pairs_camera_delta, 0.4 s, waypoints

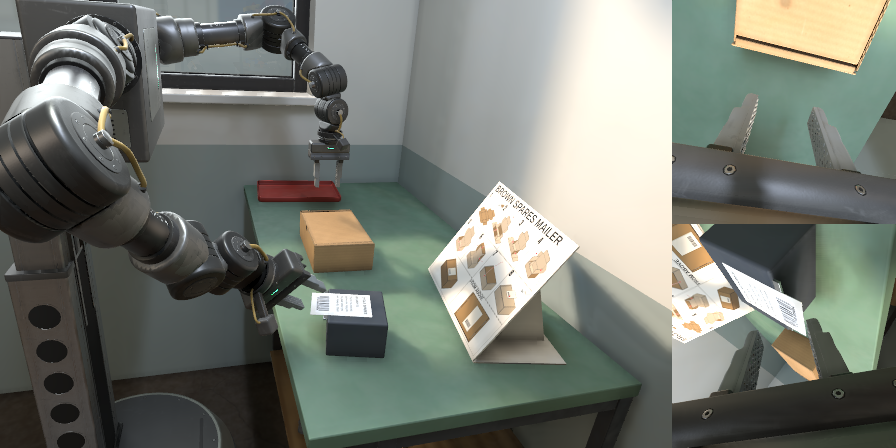R -50 129 843, 54 34 77, -75 62 25, 44. L -25 -121 1350, -6 92 38, -97 3 -23, 50. Base. Camera 1407, 6 -92 -38

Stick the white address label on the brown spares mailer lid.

R: position x=+26 y=+18 z=+36 | L: position x=+0 y=+0 z=+0 | base forward=+0 left=+0 turn_left=+0.0
